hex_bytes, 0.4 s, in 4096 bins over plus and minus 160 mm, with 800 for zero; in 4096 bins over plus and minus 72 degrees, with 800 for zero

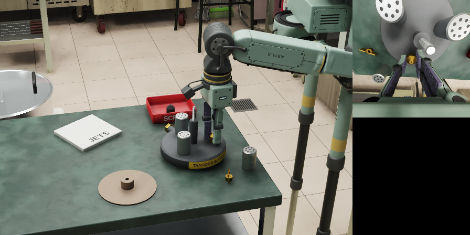R 98 747 1243, 0 100 0, -30 0 96, 21. Base. Camera 803, 0 49 87, 100 0 0

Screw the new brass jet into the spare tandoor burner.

800800800801803D19FFA800800800
